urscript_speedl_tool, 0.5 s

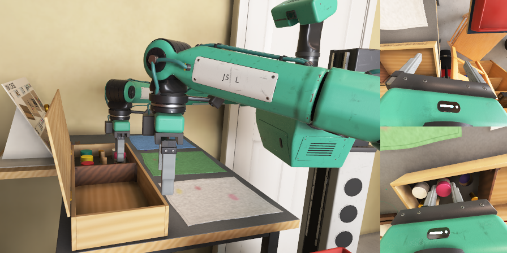R -210 295 918, 0 100 0, 36 0 -93, 35. L -34 200 526, 0 100 0, 14 0 -99, 110. Base. Camera 351, 1 20 98, 100 -6 0

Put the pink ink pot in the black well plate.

speedl(in_tool([0.000, 0.001, 0.014, 0.00, 0.00, 0.00]), a=5) # right
rq_move(187) # right
speedl(in_tool([0.000, 0.000, 0.000, 0.00, 0.00, 0.00]), a=5) # left
rq_move(0) # left
set_base([0.000, 0.000, 0.000])
